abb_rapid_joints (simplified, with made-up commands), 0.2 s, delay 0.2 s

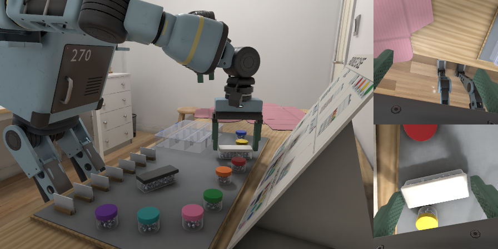R joints 110 13 -113 51 -77 71 -69, 634 -157 41, -1 -1 -100, -97 -25 1, 91. L joints 109 46 -83 112 86 -93 57, 474 206 177, 6 -1 -100, -14 -99 0, 110. Torso joints 439. Base. Camera 698 -790 265, -28 92 -26, 96 29 0
T_ROB_R: MoveAbsJ [110.0,13.5,-112.6,51.0,-77.0,70.8,-68.9], v10, fine, tool0;
T_ROB_R: g_MoveTo 91.0;
T_ROB_L: MoveAbsJ [109.0,46.2,-83.3,111.6,85.9,-92.9,56.9], v10, fine, tool0;
T_ROB_L: g_MoveTo 110.0;
Set_torso [439.2];
Set_base [0.0,0.0,0.0];

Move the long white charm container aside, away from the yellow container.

T_ROB_R: MoveAbsJ [109.8,13.5,-112.9,51.3,-77.5,70.2,-68.5], v10, fine, tool0;
T_ROB_R: g_MoveTo 75.0;
Set_base [0.0,-0.3,0.0];
